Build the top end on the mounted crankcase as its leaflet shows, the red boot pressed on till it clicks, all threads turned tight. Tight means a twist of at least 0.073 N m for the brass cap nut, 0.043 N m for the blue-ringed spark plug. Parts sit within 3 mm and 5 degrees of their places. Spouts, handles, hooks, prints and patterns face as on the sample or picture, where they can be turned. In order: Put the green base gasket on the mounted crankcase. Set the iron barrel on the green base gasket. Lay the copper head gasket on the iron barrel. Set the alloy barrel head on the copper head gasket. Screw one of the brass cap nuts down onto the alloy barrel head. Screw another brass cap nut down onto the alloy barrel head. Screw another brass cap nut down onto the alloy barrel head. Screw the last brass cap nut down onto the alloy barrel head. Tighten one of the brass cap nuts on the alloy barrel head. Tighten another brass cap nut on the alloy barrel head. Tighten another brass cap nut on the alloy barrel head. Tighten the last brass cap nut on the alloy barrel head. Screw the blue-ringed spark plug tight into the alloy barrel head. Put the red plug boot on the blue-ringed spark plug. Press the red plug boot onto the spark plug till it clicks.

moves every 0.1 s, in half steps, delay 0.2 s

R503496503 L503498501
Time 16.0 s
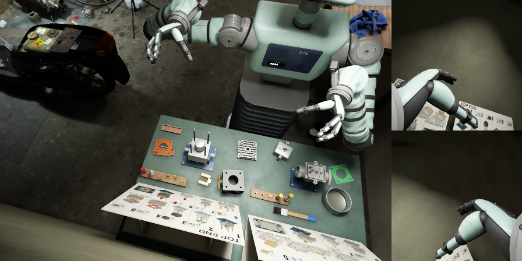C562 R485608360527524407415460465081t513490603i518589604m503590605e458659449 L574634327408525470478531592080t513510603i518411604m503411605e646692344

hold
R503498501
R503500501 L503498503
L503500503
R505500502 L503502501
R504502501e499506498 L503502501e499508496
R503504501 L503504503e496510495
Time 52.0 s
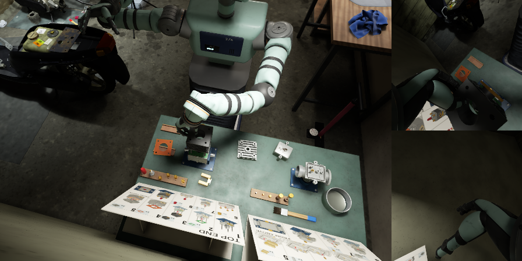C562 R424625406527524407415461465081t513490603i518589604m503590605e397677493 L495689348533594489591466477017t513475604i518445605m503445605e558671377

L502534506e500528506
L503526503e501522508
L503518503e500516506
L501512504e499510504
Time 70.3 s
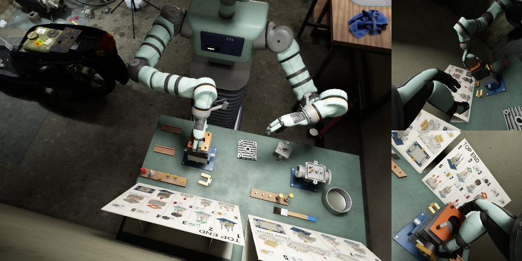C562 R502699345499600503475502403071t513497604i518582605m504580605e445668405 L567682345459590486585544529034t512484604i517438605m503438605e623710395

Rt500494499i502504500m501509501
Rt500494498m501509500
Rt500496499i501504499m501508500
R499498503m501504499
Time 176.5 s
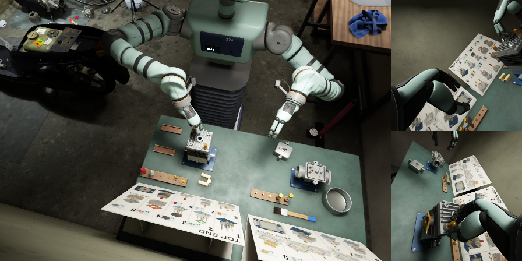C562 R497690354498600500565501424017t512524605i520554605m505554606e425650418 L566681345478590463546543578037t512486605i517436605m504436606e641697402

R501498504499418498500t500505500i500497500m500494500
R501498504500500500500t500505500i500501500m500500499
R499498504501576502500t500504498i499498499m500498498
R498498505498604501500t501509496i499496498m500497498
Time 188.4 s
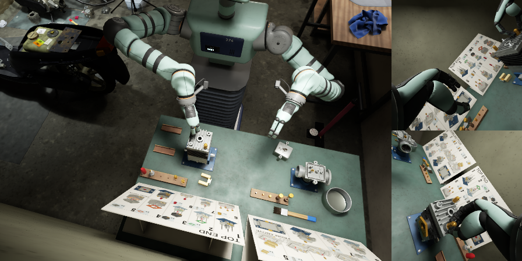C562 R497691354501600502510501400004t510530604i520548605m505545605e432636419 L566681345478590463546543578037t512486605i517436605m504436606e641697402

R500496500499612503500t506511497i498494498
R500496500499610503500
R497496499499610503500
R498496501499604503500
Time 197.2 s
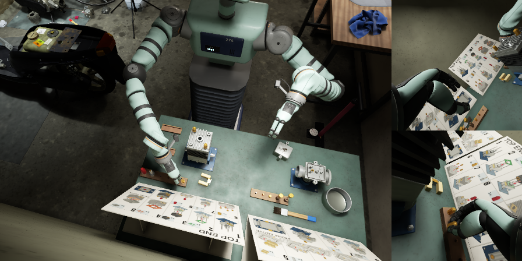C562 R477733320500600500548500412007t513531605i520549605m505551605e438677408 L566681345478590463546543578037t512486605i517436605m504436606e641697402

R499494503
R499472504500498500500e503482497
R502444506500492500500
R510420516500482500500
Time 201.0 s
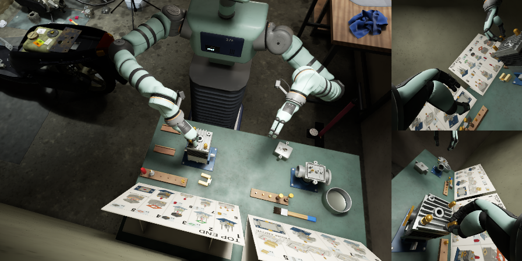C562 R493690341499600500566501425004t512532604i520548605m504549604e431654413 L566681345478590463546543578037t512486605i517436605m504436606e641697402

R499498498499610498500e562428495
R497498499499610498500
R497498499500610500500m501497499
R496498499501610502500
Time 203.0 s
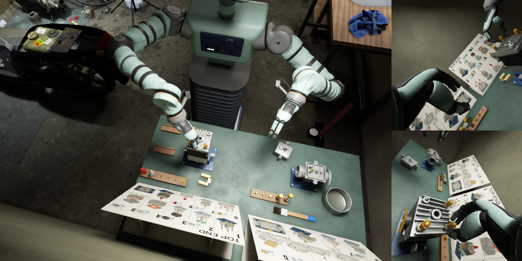C562 R494690340498600500569501428015t513527604i520553605m505555605e432650414 L566681345478590463546543578037t512486605i517436605m504436606e641697402

R501496504499406498500t500503500i500495500m500495500
R501498504499484498500t500505500i500499500m500495500e518518490
R499498504500566500500t500501500m500495500
R496496506498602501500t500501500m500495500
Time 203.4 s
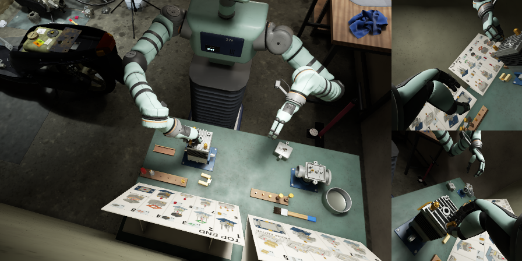C562 R494690340500600500599500489009t513528605i520550606m505549605e443660406 L567681345478590463546543578037t512486605i517436605m504436606e641697402

R498496505498608501500t500504499i500498499m500499499
R501498502500608500500t501508498i499495499m500497498
R501498502499610498500t501512496i499493498m500495497
R501496502497610499500t502514495i499494498m500494497
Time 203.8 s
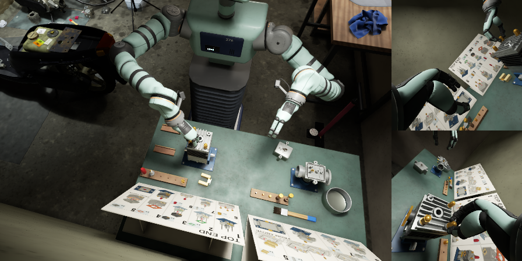C562 R493690340499600500566501425007t512529605i520550605m505547606e432655412 L566681345478590463546543578037t512486605i517436605m504436606e641697402

R501496502498608501500
R501496502499610503500m499494497
R501494502499610503500t504513496
R500494500499610503500
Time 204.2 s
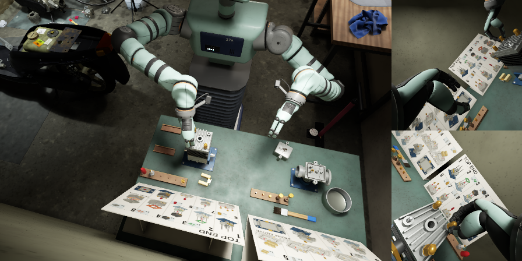C562 R493690340500600501489501401005t511530604i520548605m506546605e438641413 L566681345478590463546543578037t512486605i517436605m504436606e641697402

R498496501499610503500t503510497i499496499m500495498
R498496501499610503500t501504499i500499500m500499500
R498494501499604503500t500500499i500501500m500501500
R498494501498564501500t500499500i500502500m500502500
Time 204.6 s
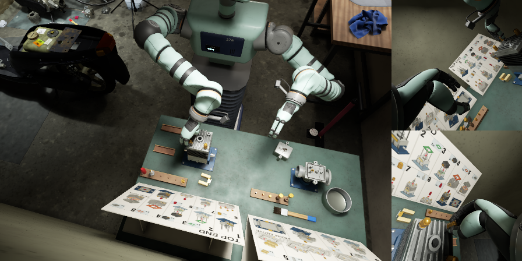C562 R494690340500600501419501441005t511530605i520548605m505546605e460632410 L567681345478590463546543578037t512486605i517436605m504436606e641697402

R498496501498522501500t501499500i500503500m500502500
Rt501498500i500503500m500502500
Rt502495500i500506500m500507500
Rt503494500m500508500
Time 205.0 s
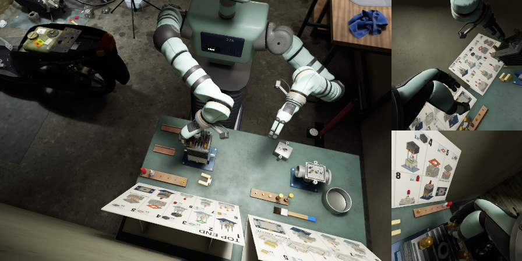C562 R494690340500600500403500476010t510527605i520550605m505549606e475634408 L567681345478590463546543578037t512486605i517436605m504436606e641697402

Rm500506500
R499496504500498500500t501499500
R498496505500464500500
R497496503500420500500
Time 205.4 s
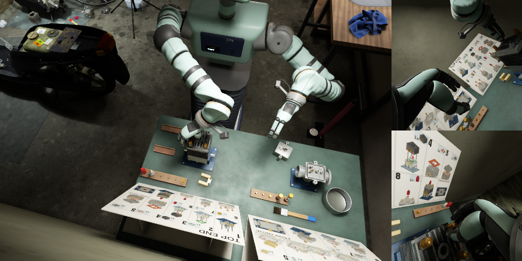C562 R494690340500600500403500476022t513521605i520556605m505556606e475634408 L567681345478590463546543578037t512486605i517436605m504436606e641697402

R497496503500396500500
R498496505500390500500
R499496503501390497500e391534515
R499496503501390497500
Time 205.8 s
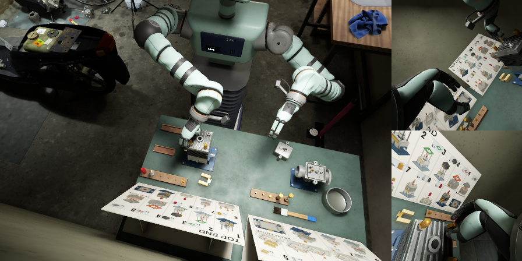C562 R494690340499600500434500425021t513522605i520556605m505556606e460631410 L566681345478590463546543578037t512486605i517436605m504436606e641697402

R499496503499390498500
R497498503499392498500t500502500i500499500m500498500
R497498503499392498500t500504499m500498499
R496498501499392498500t500502500m500498500
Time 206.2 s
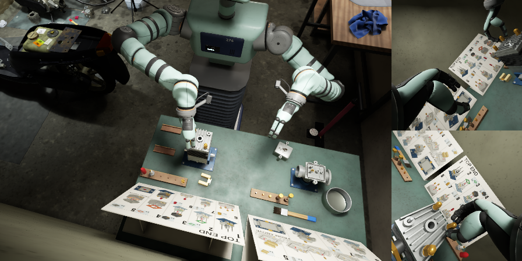C562 R494690340499600500511500401021t513522605i520556605m505556606e438641413 L567681345478590463546543578037t512486605i517436605m504436606e641697402

R498498501500390500500t500505500i500495500m500495500
R498498501502390499500
R501498502501390497500t500504500i500495500m500495500
R501498504499398498500t500505500i500495500m500494500
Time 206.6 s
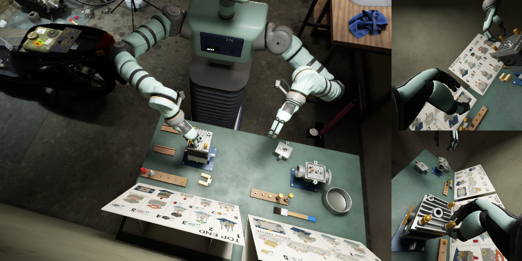C562 R493689340499600500580501441014t513526605i520553605m505553606e432655412 L566681345478590463546543578037t512486605i517436605m504436606e641697402

R499500504500466500500i499500500e536518481
R499498504500552500500t500501500i499499500m500499500
R498496505499598503500t500507498i499498499m500499499
R498498505498608501500t501511496i499494498m500497498
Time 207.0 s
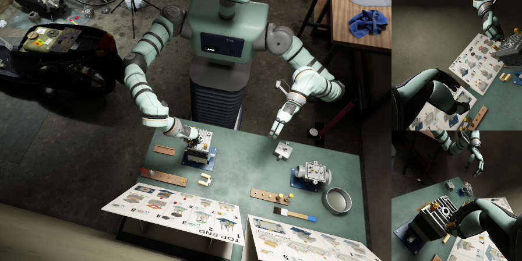C562 R494690340500600501598500479008t513529605i520550606m505547606e442662406 L567682345478590463546543578037t512486605i517436605m504436606e641697402

R499498504497610499500t502512496i499493498m500494497
R501498502499610498500t503511496
R503496501500608500500t503511496i499492498m499493497
R501496502498610501500m499494497
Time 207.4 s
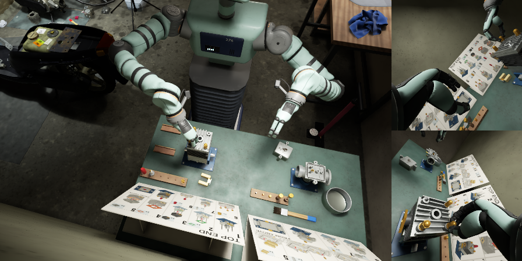C562 R493690340499600500552501415005t511531604i520550605m506548605e431655413 L566681345478590463546543578037t512486605i517436605m504436606e641697402

R501496502498610501500t504512496
R501496502499610503500
R501496502499610503500
R499496503499610503500t503511497i499495498m500496499
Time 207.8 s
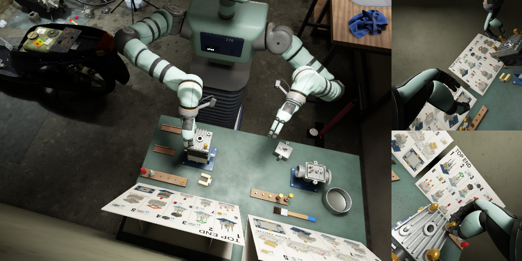C562 R494690340500600501473501404005t511530604i520548606m505546605e440641412 L566681345478590463546543578037t512486605i517436605m504436606e641697402

R498496501499610503500t501504499i499498499m500499499
R498496501499604503500t500499500i500501500m500501500
R499496503499536503500
R499496503500448500500t501499500i500502500m500502500
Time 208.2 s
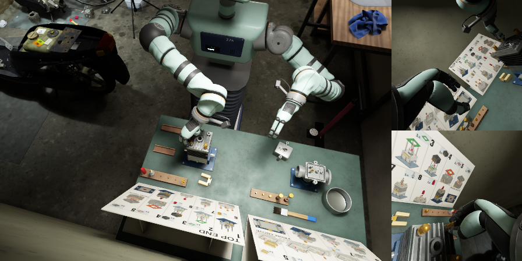C562 R494690340500600501411501455006t511529605i520548605m505547605e464633408 L567681345478590463546543578037t512486605i517436605m504436606e641697402

R495496504500402500500t501498500i500503500m500502500
R495496504500392500500t501495500i500505500m500505500
R499496503499392498500t501493500i500506500m500507500
R501496502499390498500t501495500
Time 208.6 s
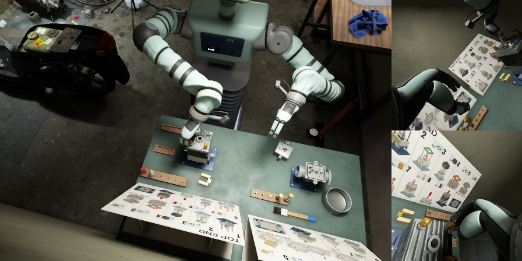C562 R494690340499600501434500425011t511527605i520551605m505549605e458634409 L566681345478590463546543578037t512486605i517436605m504436606e641697402

R499498503500390500500t501498500e417560516
R496498501500390500500t501502500i500499500m500499500
R496498501499390498500i500498500m500499500
R496500501499392498500t500503500
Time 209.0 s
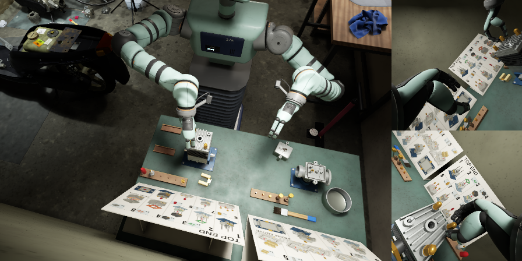C562 R494690340499600500500500400021t512522605i520556605m505555605e437644413 L567681345478590463546543578037t512486605i517436605m504436606e641697402

R498498501501392497500t500506500i500494500m500496500
R500498500502390499500
R501498502500390500500t500505500i500494500m500495500
R501498504499396498500t500505500i500494500m500495500
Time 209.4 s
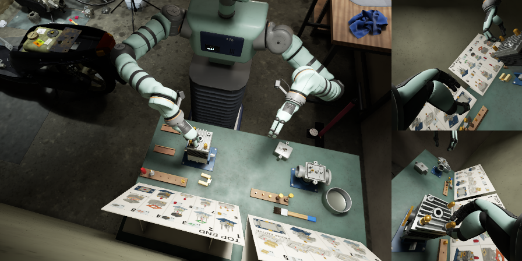C562 R493689340499600500580501440013t513527605i520552606m505553605e432657412 L566681345478590463546543578037t512486605i517436605m504436606e641697403

R499500504499464498500t500502500i500499499m500495500e534520482
R499498504500552500500t500500499m500497500
R498498505501600502500t500507498i499497499m500500499
R498496505498610501500t501512496i499493498m500499498
